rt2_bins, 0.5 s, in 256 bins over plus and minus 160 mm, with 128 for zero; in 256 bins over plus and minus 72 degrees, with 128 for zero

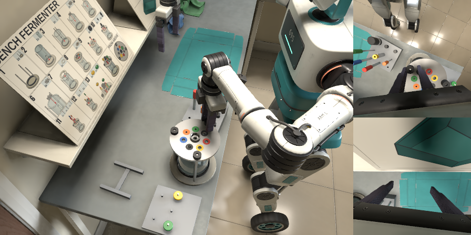R 550 -240 232, 0 0 -100, -39 -92 0, 128. L 404 177 196, 0 -1 -100, -27 96 -1, 36. Base. Camera 500 791 973, 1 -63 -77, -100 -2 0

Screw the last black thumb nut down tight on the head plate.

0 128 128 128 128 128 128 0 128 128 128 128 128 232 183 128 128 128
